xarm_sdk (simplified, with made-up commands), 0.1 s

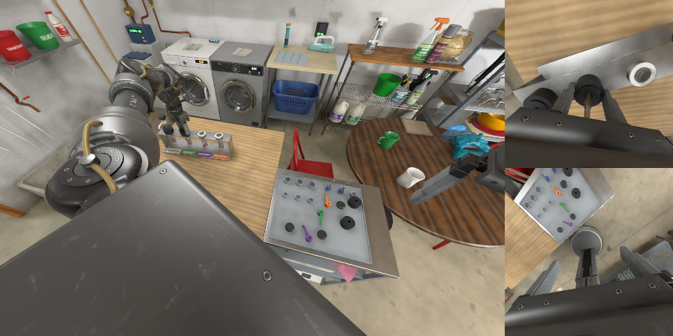R 366 -123 1359, 0 0 -100, 0 -100 0, 110. L 387 785 999, 0 0 -100, 5 -100 0, 49. Base. Head 42 53. Camera 105 50 1591, 45 40 -80, 66 -75 0
right.set_servo_cartesian([366.5, -122.9, 1359.0, 180.0, 0.0, -0.1])
right.set_gripper_position(850)
left.set_servo_cartesian([387.3, 785.4, 999.0, -180.0, -0.1, 2.8])
left.set_gripper_position(377)
base.move(0.0, 0.0, 0.0)
head.move(41.6, 53.0)

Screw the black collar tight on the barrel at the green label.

right.set_servo_cartesian([367.3, -123.0, 1358.7, 180.0, 0.0, -0.1])
left.set_servo_cartesian([388.1, 785.0, 998.6, -180.0, -0.1, -1.2])
left.set_gripper_position(350)
